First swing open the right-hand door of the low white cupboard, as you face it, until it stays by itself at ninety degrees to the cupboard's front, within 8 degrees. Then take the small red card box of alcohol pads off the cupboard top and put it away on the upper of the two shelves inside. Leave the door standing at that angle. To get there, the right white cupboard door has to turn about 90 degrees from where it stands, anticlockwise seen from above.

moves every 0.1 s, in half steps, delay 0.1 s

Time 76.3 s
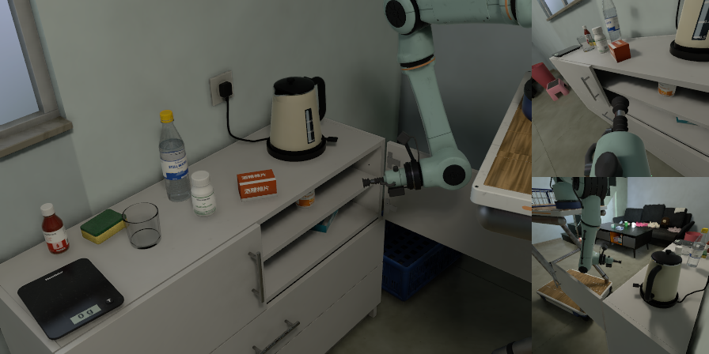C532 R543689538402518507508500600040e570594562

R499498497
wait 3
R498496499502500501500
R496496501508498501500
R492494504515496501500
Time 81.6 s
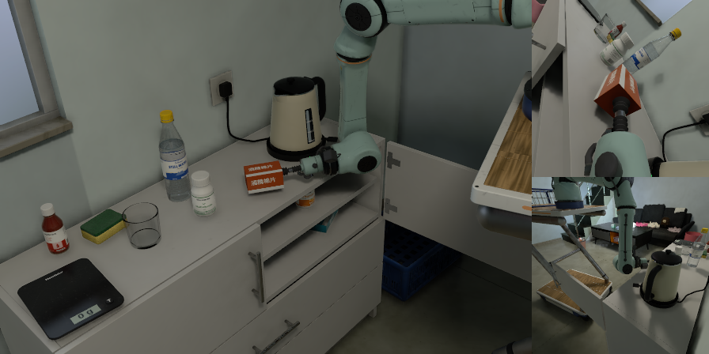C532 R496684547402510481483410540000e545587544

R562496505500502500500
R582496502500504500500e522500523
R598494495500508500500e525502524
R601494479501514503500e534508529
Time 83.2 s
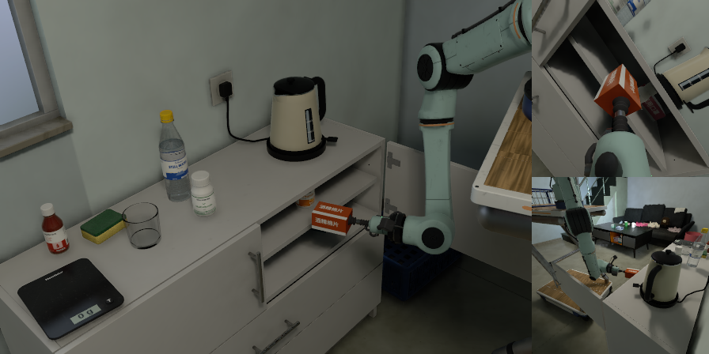C532 R532712534408504540514410540000e588628555

R430506530e454490486
R429500532e460488488
R431502533
R430502530
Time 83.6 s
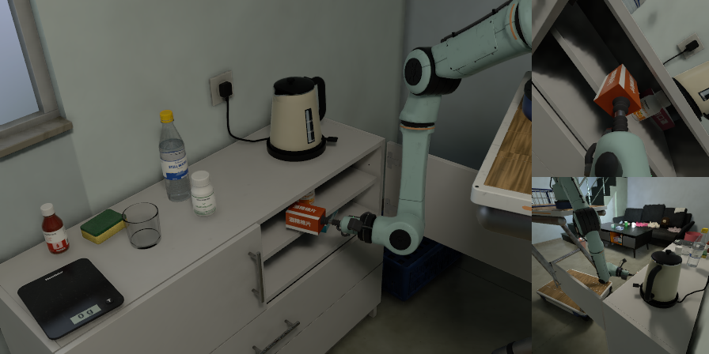C532 R517715541409504541514409540000e580627551

R432502529
R442504526
R455508520
R475514510e472504477
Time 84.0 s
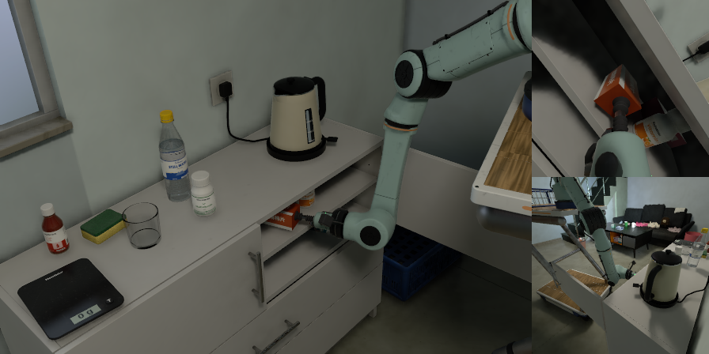C532 R502716548409504541514410540000e574628548

R492514504e466500477
Re479498486
R500500500
R501500498
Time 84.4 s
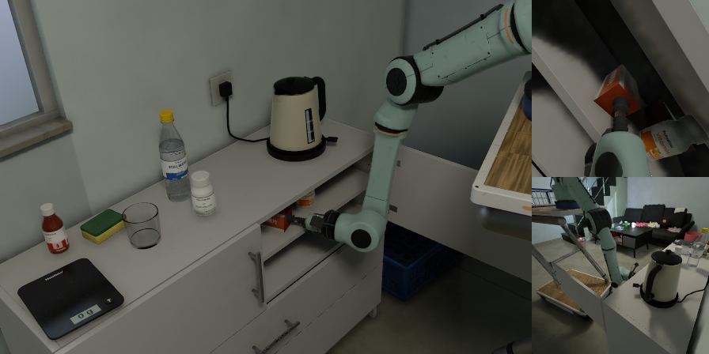C532 R498719550409504541514410540000e569628543

hold
R501500498500500500530
hold
hold
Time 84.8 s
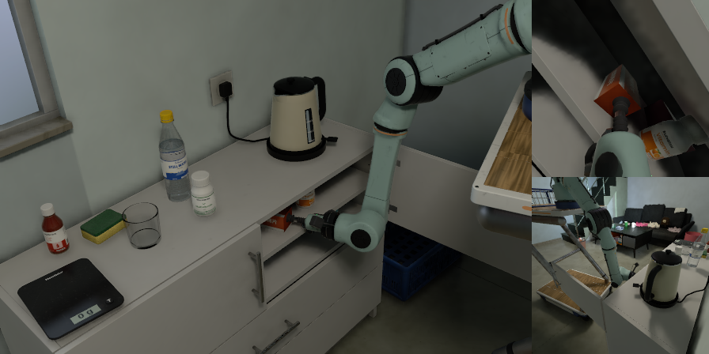C532 R498719550409504541514410540000e568628543

hold
R503498499
R510496495
R523496489
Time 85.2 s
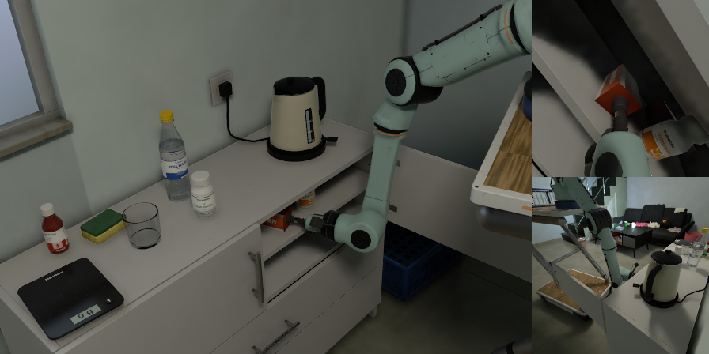C532 R499719550409504541514410540040e568628543

R541496481
R559494470
R577488464
R586480461
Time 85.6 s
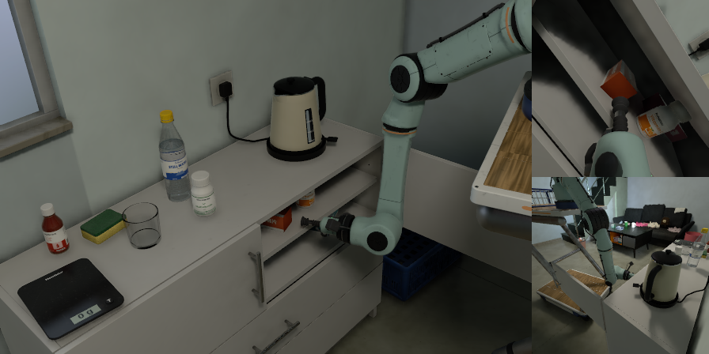C532 R509718545409505541514410540040e572628546

R579474464500500500500e522486523
R561470471e512484519
R542474479
R524482487
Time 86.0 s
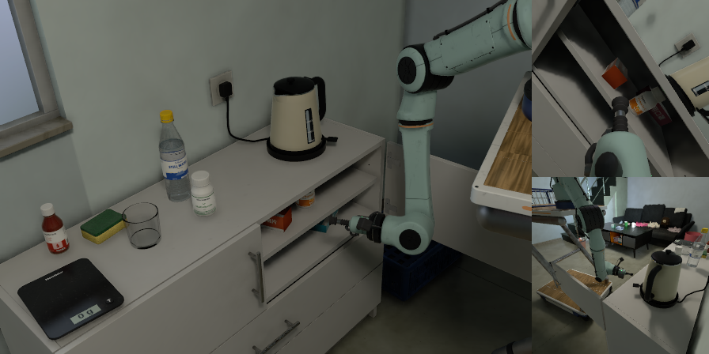C532 R525713538409505541513410541040e576625551

R510490495
hold
hold
hold
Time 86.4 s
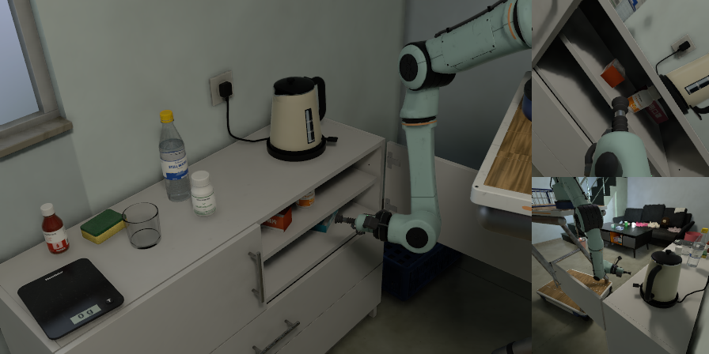C532 R527712537409505541513410541040e578624552

hold
hold
hold
hold
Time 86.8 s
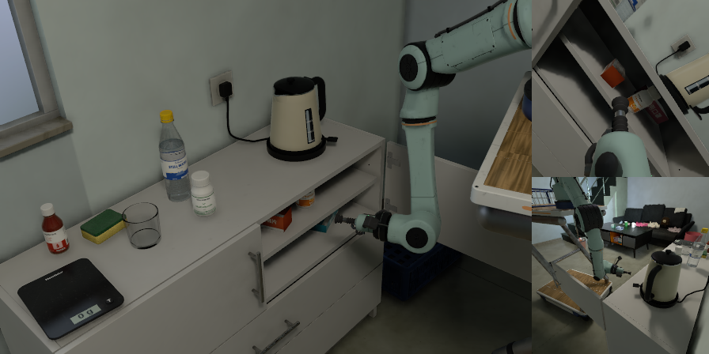C532 R527712537409505541513410541040e578624552

hold
hold
hold
hold
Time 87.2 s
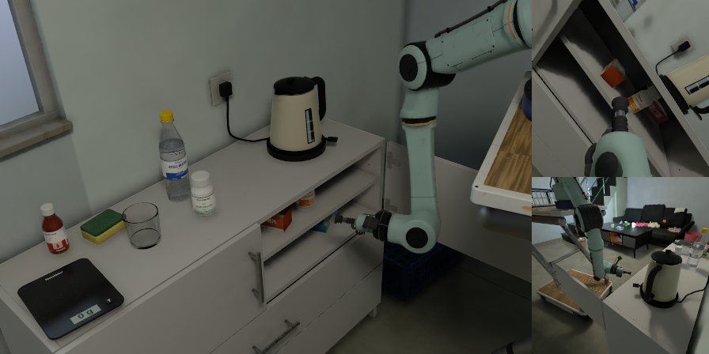C532 R527712537409505541513410541040e578624552

done
